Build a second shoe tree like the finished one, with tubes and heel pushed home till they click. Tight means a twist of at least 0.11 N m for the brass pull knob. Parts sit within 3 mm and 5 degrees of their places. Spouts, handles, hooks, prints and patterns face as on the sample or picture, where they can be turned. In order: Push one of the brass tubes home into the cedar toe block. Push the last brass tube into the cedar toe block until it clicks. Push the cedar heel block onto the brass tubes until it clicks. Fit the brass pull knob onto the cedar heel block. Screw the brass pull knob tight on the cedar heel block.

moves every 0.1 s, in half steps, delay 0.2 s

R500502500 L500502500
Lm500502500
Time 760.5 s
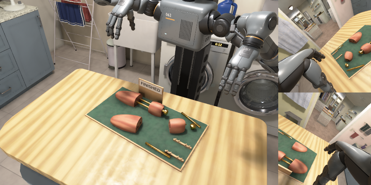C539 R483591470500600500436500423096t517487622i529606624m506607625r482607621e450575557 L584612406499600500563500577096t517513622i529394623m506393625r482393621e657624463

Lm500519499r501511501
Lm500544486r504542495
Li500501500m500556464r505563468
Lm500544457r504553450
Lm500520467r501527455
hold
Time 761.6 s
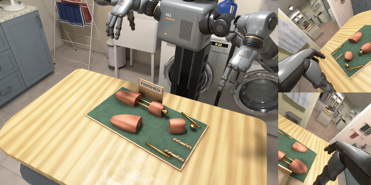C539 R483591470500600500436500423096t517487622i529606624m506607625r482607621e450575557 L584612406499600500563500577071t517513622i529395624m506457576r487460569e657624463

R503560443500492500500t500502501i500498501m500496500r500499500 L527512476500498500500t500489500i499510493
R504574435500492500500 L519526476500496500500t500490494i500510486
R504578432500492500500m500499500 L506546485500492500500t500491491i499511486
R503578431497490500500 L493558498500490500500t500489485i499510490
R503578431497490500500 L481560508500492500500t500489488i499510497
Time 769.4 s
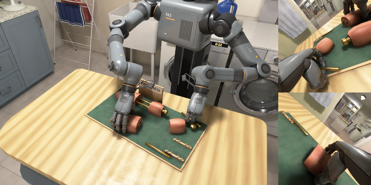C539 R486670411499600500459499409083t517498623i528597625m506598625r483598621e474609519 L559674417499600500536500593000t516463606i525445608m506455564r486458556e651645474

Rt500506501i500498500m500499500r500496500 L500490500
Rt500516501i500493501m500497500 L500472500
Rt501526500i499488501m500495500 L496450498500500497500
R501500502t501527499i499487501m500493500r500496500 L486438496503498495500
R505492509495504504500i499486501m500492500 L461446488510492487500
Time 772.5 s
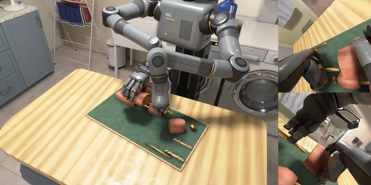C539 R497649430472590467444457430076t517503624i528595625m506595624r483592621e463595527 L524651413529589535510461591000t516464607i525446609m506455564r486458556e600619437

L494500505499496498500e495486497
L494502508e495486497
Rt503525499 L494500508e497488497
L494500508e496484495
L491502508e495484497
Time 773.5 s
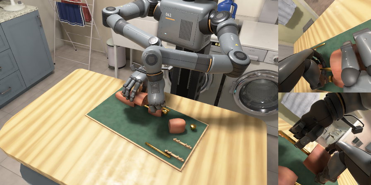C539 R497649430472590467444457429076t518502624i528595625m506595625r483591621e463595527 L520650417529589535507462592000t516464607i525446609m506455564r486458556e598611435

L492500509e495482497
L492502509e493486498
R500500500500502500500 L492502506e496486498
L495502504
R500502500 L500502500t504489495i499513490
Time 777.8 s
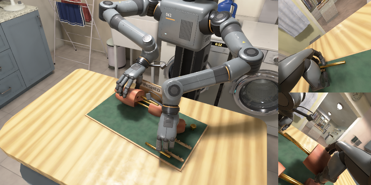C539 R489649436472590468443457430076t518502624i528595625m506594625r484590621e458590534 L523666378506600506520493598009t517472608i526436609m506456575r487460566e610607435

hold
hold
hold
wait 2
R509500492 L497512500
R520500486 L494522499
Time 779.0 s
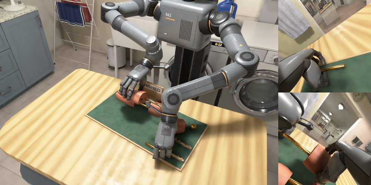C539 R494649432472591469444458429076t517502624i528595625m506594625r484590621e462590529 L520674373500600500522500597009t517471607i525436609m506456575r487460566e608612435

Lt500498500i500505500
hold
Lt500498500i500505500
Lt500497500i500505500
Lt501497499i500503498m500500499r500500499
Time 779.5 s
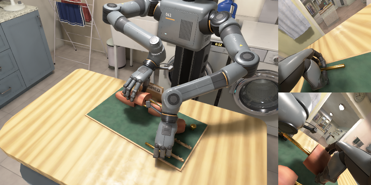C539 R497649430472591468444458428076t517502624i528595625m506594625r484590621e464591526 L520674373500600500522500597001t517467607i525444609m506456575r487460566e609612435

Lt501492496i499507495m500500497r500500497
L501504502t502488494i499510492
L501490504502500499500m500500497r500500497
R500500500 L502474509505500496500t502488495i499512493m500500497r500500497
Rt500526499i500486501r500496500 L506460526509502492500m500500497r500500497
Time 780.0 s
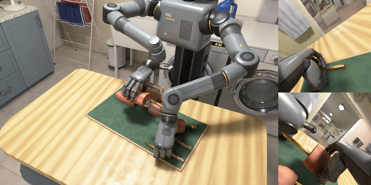C539 R497649430472591468444458428076t517502624i528595625m506594625r484590621e464591526 L520674374500600500522500597000t517465606i525446608m506456572r487460564e609612435

L510452546517502486500m500500497r500500497e506464495
L511446561523502481500m500500497r500500497e498460494
L516440570528502477500e496460495
L517438574529502476500m500500497r500499498e488462495
L513440572528502477500
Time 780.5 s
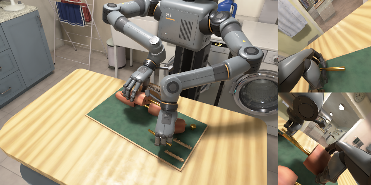C539 R497649430472591468444458428076t516502624i528595625m506594625r484590621e464590526 L522665381507599509523489597000t516464606i525446608m506456569r487460560e610605434

L503452564523502481500
L494464556519502485500t504489495i499512492m500499498r500499499
L485480541511502491500
L479494528505502496500
L486500514
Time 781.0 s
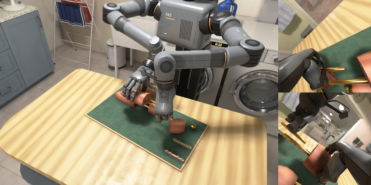C539 R497649430472591468444458428076t516502624i528595625m506594625r484590621e464590526 L525649401526591532521463590000t516464606i525446609m506456565r487459558e606598433

L495502507502500499500
hold
hold
Rt502526499i500487501r499496500
hold
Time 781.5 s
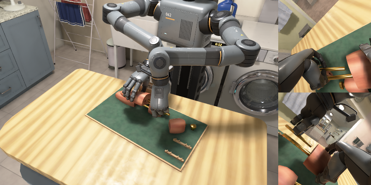C539 R497649430472591468444458428076t516502624i528595625m506594625r484590621e464590526 L522647407529589535520459589000t516464606i525446608m506455564r487458557e603598433

L498500501500498500500
L500500503499492498500
L501502507497488497500
L499502508496486495500
L498502510495486497500
L495502509
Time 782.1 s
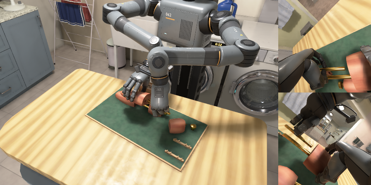C539 R497649430472591468444458428076t517502624i528595625m506594625r484590621e464590526 L522647407528589536514459590000t516464606i525446608m506455564r487458557e602598433

L494502508
L492502506
L492502506
L491502508
L491502508
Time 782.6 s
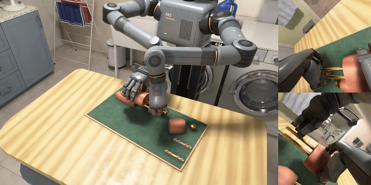C539 R497649430472591468444458428076t517502624i528595625m506594625r484590621e464590526 L520648409527589535509461592000t516464606i525446608m506455564r487458557e600599433

L491502508
L492500506
L494500508
Rt503525499i500487501r499496501 L492502509
L491502508
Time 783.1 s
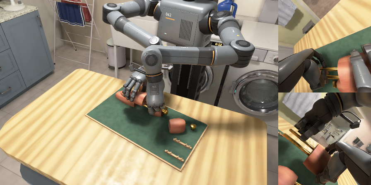C539 R497649430472591468444458428076t517502624i528595625m506594625r484590621e464590526 L518647411527589535509461592000t516464606i525446608m506455564r487458557e598599434

L492502506
Ri500487501r499497500
Ri500487501r499498500 L502502499
Ri500487501r499498500 Lt505489496i499513491r500499499
Ri500487501r499497500
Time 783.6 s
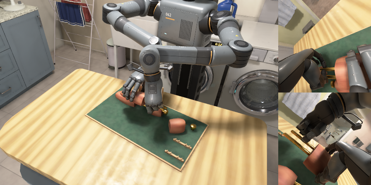C539 R497649430472591469444458428076t517502624i528595625m506594625r484590621e464590526 L516648413528589535509461592000t516464606i525446609m506455564r487458557e596599434

Ri500487501r499497500
hold
Ri500487501r499497500
Rt502536496i499480501m500490500r499495500 Lt506484492i499517486
Rt503543493i499476500m500487499r499494500 L500500503t506480489i498520483
R503500497t503544493i499475500r499494500 L497500505499500498500t506479488i498522482
R508500494t504544492i499475500m500486499r499494500 L492502506
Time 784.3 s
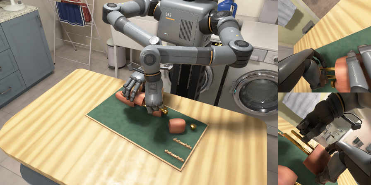C539 R497649430472591468444458428076t517502624i528595625m506594625r484590621e464590526 L516648412527589535509461592000t516464606i525446609m506455564r486457556e596599434

R512500493i499475500r499494500 L489502509
R515500490i499475500r499494500 L487502513
R518498490i499475500r499493500 L486502514
Rt508544493i499475500r499493500
Ri499476500r499494500
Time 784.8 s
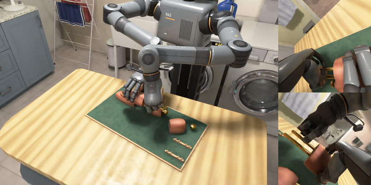C539 R497649429472591469443458429075t514503623i528594625m506594625r484590621e465591525 L516647413528589535508462592000t513462606i525447609m506455564r486457556e595599434

Rt510545493i499476500r499494500
Rt511545493i499476500r499494500 Lt511481489i499522481
R510498497t511540495i499479500m499488499r499494501 L492504509t507489495i499514491
R506498501t511536496i499481500m499489499r499495501 L497502505t501499499i500502499
R501496504t504534497i499483501m500491500r500496500 L501502502t500501500i500499500
R497496505t501533497i499484500 L507504499t500502500i500499500
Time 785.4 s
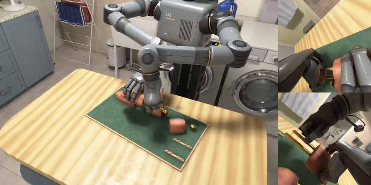C539 R498650429472591469444458429076t514502623i528594625m506594625r484589621e466591525 L515647413528589535507462592000t513461606i525447609m506455564r486457556e595599434

R494498505t499531498m500492500r500498500 L509504498t500502500i500499500
Rt500530498i499485501r500497500 Lt500502500i500498500
Rt502529498 L504498492t502508500i501491499m500501504r500501503
Ri499486501m500492499 L506486482t504510501i501490499m500500506r500501505
L520478471t505508501i501493500m500500506r500501505
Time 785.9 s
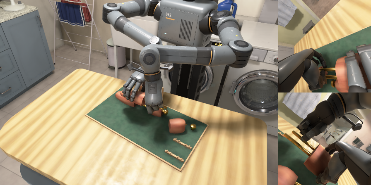C539 R497649430472591468445458428076t514502623i528594625m506594625r484590621e464590526 L516647412528589535509461592000t512464606i525444609m506455564r486457556e596599434

Rt502528499i499486501 L544484456t503502501m500500506r500501505
R497504500502498499500t502527499i499486501m500492500 L560496453498498504500t501504501i500495501m500500505r500501505
R488510495505496496500i499486501 L563508464490496513500t500510502i501490500m500501504r500501505
R473518489508492494500i499486501 L554518481482492520500t500514504i501485504
R459524485512486490500 L540522501479490525500t500517510i501483511m500500501
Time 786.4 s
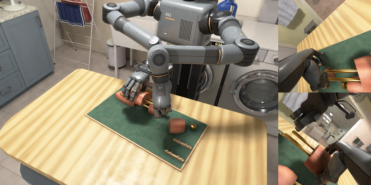C539 R496649430473591469445459428076t514502623i528594625m506594624r484590621e464590527 L525644403527590535509462592011t517473607i526434609m506456572r487459563e603597433

R445532480517482489500 L531526513477490526500t500516514i501486515e579492515
R441534476520480489500 L527526517476488525500t500518512i501484511e572490519
R440536474520478489500 L527526514478488523500t501517506i502483505
R440536474520478489500 L527526511478490523500t501515500i502485500
R440534474520480489500 L523522512481492521500
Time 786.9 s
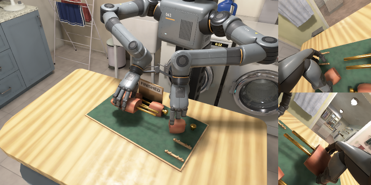C539 R487656426482596478451472418076t514502623i528594625m506594625r484590621e460593531 L535649402506598519507481598044t516494620i527412622m506456575r487459567e626597437

R446532475518482490500 L516518510487494516500t500506498
R455528480515484493500 L509512505492496509500t500503499
R467522485509488495500 L504506502
R481512492504494499500 Li500498499
R493504498502498499500
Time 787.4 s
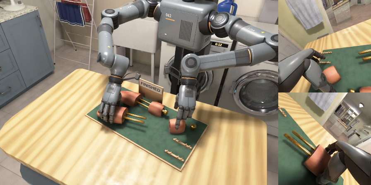C539 R470666419495600497467495406076t514502623i528594625m506594625r484590621e462600529 L540654404486599500500500600070t517513622i529397624m506456575r487459567e637597442

hold
hold
R500502500
hold
Lm500500502
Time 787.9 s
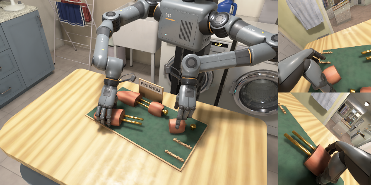C539 R468668418496600499470498405076t514502623i528594625m506594625r484590621e463602528 L540654404486599500500500600070t517513622i529399625m506456575r487459567e638597442

Lm500497518
Li500495498m500480538
Lm500448546
Lm500445533
Lm500459513
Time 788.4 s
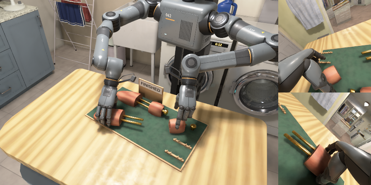C539 R468668418496600499470498405076t514502623i528594625m506594625r484590621e463602528 L540654404486599500500500600070t517513622i529399625m506456585r487459567e638597442

Lm500478500
hold
Lm500495499
Lt500493502i500502500m500504500
Li500502500
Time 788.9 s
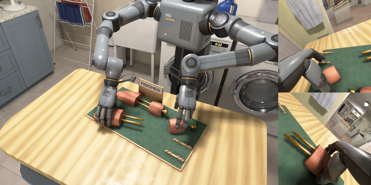C539 R468668418496600499470498405076t514502623i528594625m506594625r484590621e463602528 L540654404486599500500500600096t517513622i529398625m506394625r487459567e638597442

Lm500505500
Lt500495501i500497499m500501500
Lt500499500i501494498
Li501494498m500501500
Li500497499m500502500
hold
Li500497499
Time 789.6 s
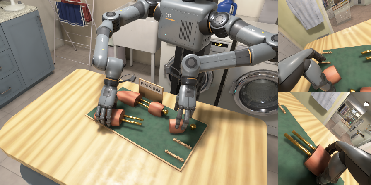C539 R468668418496600499470498405076t514502623i528594625m506594625r484590621e463602528 L540655404486599500500500600088t517506623i528403626m506399625r487459567e638597442

R501502502501500502500 L501506502t500496500i500497498m500504500
R504504502501500504500 L500520500t500495500i500503498m500505500
R508508501499502506500 L500534500498502501500t500495500i500505498m500505500
R506512501 L502546499t500495500m500505500
R503510500 L502552499t500495500i500499499m500505500
R501508502t501527499i499486501 L498544501t500495500i500503500m500505500
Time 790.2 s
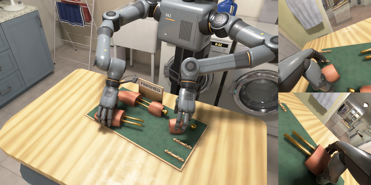C539 R469669418493600499469497405076t514502623i528594625m506594625r484590621e463601528 L540660404486599500501500600078t517501624i528409625m506405625r487459567e637598442

L501532502t500495500i500505500m500505500
L501516502t499495500i500505500m500505500
Lt499495500i500505500m500505500
Lt500495500i500505500m500505500
Lt500496500m500505500
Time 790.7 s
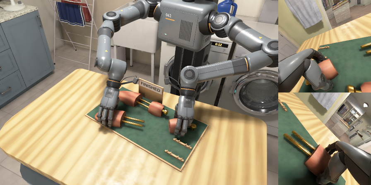C539 R469670418493600499469497405076t513502623i528594625m506594625r484590621e464602528 L540668404486599499501501600066t517494624i527413625m506412625r487459566e637603442

Lt500496500i500505500m500505500
Lt500496500i500505500m500505500
Lt500496500i500501500m500505500
Lt500501500i500499500m500505500
Lt500495500i500503500m500502500
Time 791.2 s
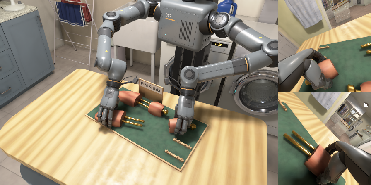C539 R469670418493600499469497405076t513502623i528594625m506594625r484590621e464602528 L540668404486599500501501600054t517489624i527419625m506420625r487459566e637603442

Lt501485498i499508499m500506498r500500498
Lt502475496i499512498m500510497r500500497
L496498498t502475496
L489488499500504500500t502475496i499513499m500512498r500500497
L476480496500510500500m500512497r500500497
L455486493500520500500
L437496492500528500500r500500497
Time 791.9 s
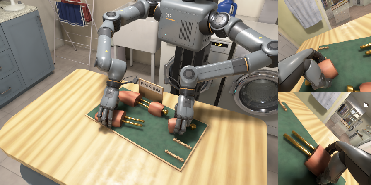C539 R469670418493600499469497405076t513502623i528594625m506594625r484590621e464602528 L539667404486599500502500600050t516487623i527420624m506421624r487459563e636603442

Rt503527499 L428502491500530500500
L428502491498530501500
L439504495498524501500i499513498r500499497e460508489
L455508498500516500500
L467512504500508500500
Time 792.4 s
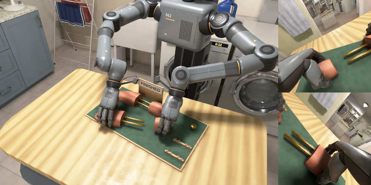C539 R469670418493600499469497405076t513502623i528594625m506594625r484590621e464602528 L523665402486599503526500596050t516487624i527420625m506421624r487459559e627607438

R500502500 L479514506
L490508503498500501500r500499499
L496504501
hold
hold
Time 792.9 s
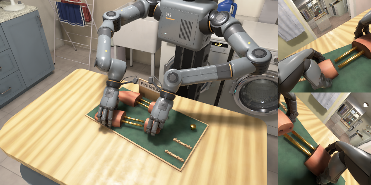C539 R469670418493600499469497405076t513502623i528594625m506594625r484590621e464601527 L515667402487599504534501594050t516487624i527420625m506421624r487458557e620609437

hold
L498502501
L497504503501498502500
L495504504500496503500
L495504504500496503500
L493504504
L493504504
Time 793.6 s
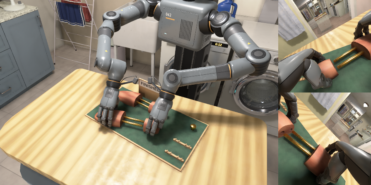C539 R469670418493600499469497405076t513502623i528594625m506594625r484590621e464601527 L514668402485599504532501595050t516487624i527420625m506421624r486457556e619610437

L491502505
L490502503
L490502503
L490502503
L490502503
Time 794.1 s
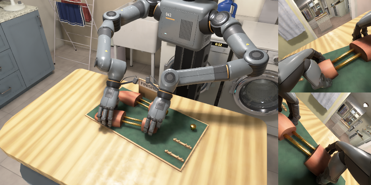C539 R469670418493600499469497405076t513502623i528594625m506594625r484590621e464601527 L511668403485599504531501595050t516487624i527420625m506421624r486457556e617611436

L490502503
L491502505
L491502505t504475495
L490502503
Rt504527499 L490502503
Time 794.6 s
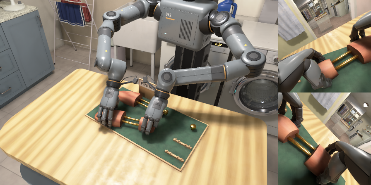C539 R469670418493600499469497405076t513502623i528594625m506594625r484590621e464601527 L509668404485599504531501595050t516487624i527420625m506421624r486457556e615612436

hold
hold
hold
Rt504532498i499483501m500491500 L496502501498500501500t504470494i499515498m500514497
R506502498t505544493i498476500m500487499r501494500 L493502504t505460489i498521496m500519495
R512502496t505545492m500486499 L489502506t506458488i498522496m500520494
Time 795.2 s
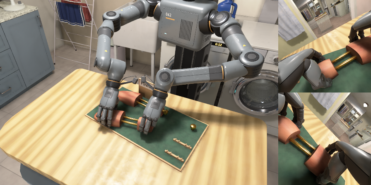C539 R468670418493600499469497405076t513502623i528594625m506594625r484590621e464601528 L507668405485599504531501595050t516487623i527420625m506421624r486457556e613613436

R517502496i498475499 L487502506t506457486i498523495m500522493
R522502495t507545492r501493500 L484502508
R525502493 L481502508
R525502493 L482502510t509457486
Lt507457487
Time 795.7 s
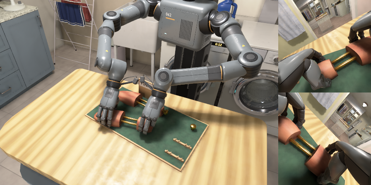C539 R469670418492600499468497405075t511503623i528594625m506594625r483591621e464601527 L506668405485599503530501595049t514487623i526421625m506422624r486457556e612613436

R523502494 L483502511
hold
R522504495t507535497i499482501m500490500r500495500 L485502510t505467492i499517497m500517495
R517504496t502512501i500494501m500496500r500498500 L491502508t502488499i500506500m500506499
R510504497t500499500i500501500m500501500r500501500 L497502505t500501500i500499500m500499500
R503504500t501499500i500501500m500501500r500501500 L501502504t500501500i500499500m500499500
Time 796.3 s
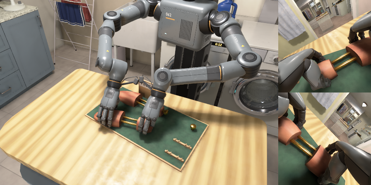C539 R469670418492600499467496406076t509502623i528594625m506595625r483591621e464601527 L506668405485599503529501596049t513487623i526421625m506421624r486457556e611613436

R497502503t502499500i500502500m500502500r500502500 L505504503t500502500i500498500m500499500
R495502504t501499500i500502500m500502500r500503500 L506504501t500502500i500498500m500498500
Rt502495500i501505500m500505500r499506500 L504500499t501506500i500495500m500495500r500501502
Rt504490500i501508499m500509500r499510500 L502482499t503509500i501490500m500489500r500501505e505480496
R502500499t506492500m500507500 L503462497t504495501i500503500m500503500r500502510
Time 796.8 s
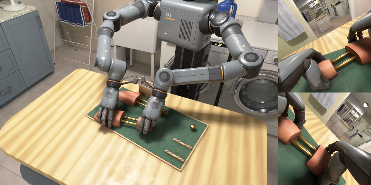C539 R469670418493600499469497405082t509499622i528597625m506597625r483594621e464601527 L507668405484599503531502595056t513490623i527417625m506418625r486457556e613613436

R507490496i500503500m500502500 L517448499499504498500t503488501i499511500m500510500
R519480495t504500501i500499501 L537446501499508496500t502487500i499510500r500501506
R543486486502500499500 L567464500499512493500t501491500m500505500
R566496477500500497500 L593488497499516493500t500497500i500504500m500504500
R580500471500502497500 L604502495498518491500t500498500
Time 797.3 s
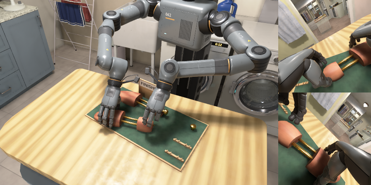C539 R472667417494600499469497405096t516490623i529603624m506603625r482603621e464600527 L512656405487599503535502594045t517484624i526422625m506423625r487460566e618606436

R586502469500502497500t500503501i500497500m500498500r500496500 L606502496498518491500t500497499i500504499m500504499r500500499
R587502470502500496500t500508501i499491500m500492500r501491500 L602500499498518491500t500499500i500502500m500501500r500499500
R585502472502500496500t500511501i499489500m500489500r501489500 L601502500496518493500r500499500
R577502474t500503501i500499500m500499500r500496500 L595508500496518493500r500500501
R568504476499500498500t500510501i500496501m500498500r500496500 L587516499496516493500
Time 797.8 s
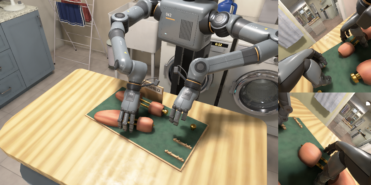C539 R493667410497600500469499405090t517494624i528598625m506601625r483599621e475600517 L539655404494600502549501587037t517480623i526426625m506427624r487460566e642593445

R546514483t500500499i500498500m500496500 L554528500499510496500r500501500
R522520492499500498500t500499499i500497500m500496500 L520534499
R505518496t500497498i500499499m500496500 L504524499
Rt500498500i500501500m500499500 L500510500
Rt500509501i500496500m500497500
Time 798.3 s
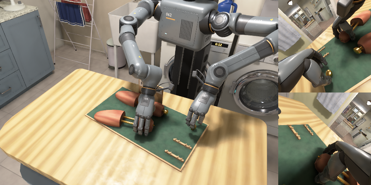C539 R508670405498600500468500405075t517500624i528591625m506592625r483591621e486601510 L557661404499600500559501581038t517481624i526426625m506426625r487460567e652583454

Rt501520500i499490500m500494499
Rt501525499i499486500m500492499
Rt500494499i500503500m500502500
Rt500487499m500504501r500499500
Rt500483499i501509500m500505501r500500501
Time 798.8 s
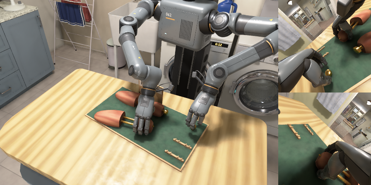C539 R508670405498600500468499405052t517516624i527583625m506586624r483591621e486602510 L557661404499600500559501581038t517481624i526426625m506426625r487460567e652583454

Rt500493499i500504499m500502500
R499502498500502500500t500498500 L499508498
R495500497500506500500t500501500i500499500 L501520494499500498500
R493500495500506500500t500506500i500496500m500495500r500496499 L501530494t500494500i499506500m500505500
Ri499494500 L500530497
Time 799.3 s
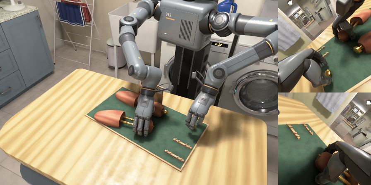C539 R507670405499600500467499406074t517501624i528591624m506591625r483591622e487602510 L557662403499600500559501581038t517481624i526426625m506426625r487460567e652583454

Rt500505500m500495500 L500522500t500494500i499507500m500505500
Rt500505500i500495500m500495500r500495500 Lt500495500i499507500m500505500
Rt500505500i499495500m500495500r500495500 L501504502t500495500i499507500m500505500
Rt500505500i499495500m500495500r500495500 Lt500495500i499507500m500505500
Rt500504500i500495500m500495500r500495500 Lt500497500i500503500m500506500
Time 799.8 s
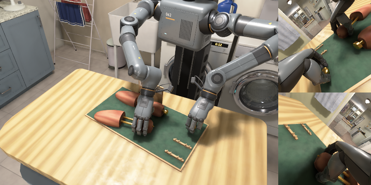C539 R507670404499600500465500406062t517507624i527585625m506585625r484587621e487602510 L557668403499600500559501581025t517474624i525434625m506432625r487460567e652587452

Rt500504500i500495500m500499500r500495500 Lt500500499m500506500
R500500500500500497500t500499500i500495500r500495500 Lt501493498i499506498m500502499
R498494501499500496500t500504500i500498500m500498499r501494500 Lt502482495i499511497m500505497r500500498
R497484503496500493500t501516498i499493499m500495499 Lt502475493i499513496m500507496r500500497
R494472502496500488500t502528495i499488498m500492498r500497500 Lt502477493m500508496
